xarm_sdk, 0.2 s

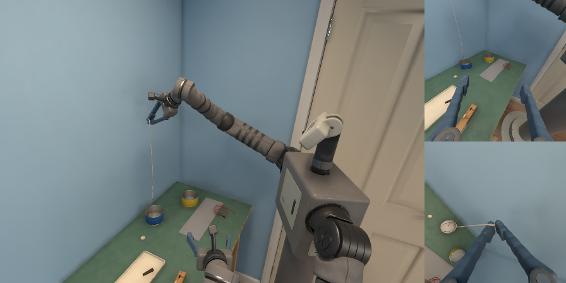R 702 -265 559, 66 -34 -67, 40 -59 70, 1. L 399 124 270, 12 -91 -40, -99 -10 -8, 124. Camera 404 704 887, 1 -92 -39, -100 -3 6
right.set_servo_cartesian([702.3, -264.7, 559.4, 133.5, -14.9, 49.2])
right.set_gripper_position(8)
left.set_servo_cartesian([399.2, 123.9, 270.4, -168.4, -65.7, -95.2])
left.set_gripper_position(850)

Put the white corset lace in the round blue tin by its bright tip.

right.set_servo_cartesian([701.9, -264.3, 517.4, 140.5, -12.8, 47.6])
right.set_gripper_position(0)
left.set_servo_cartesian([399.2, 123.8, 270.3, -168.4, -65.7, -95.1])
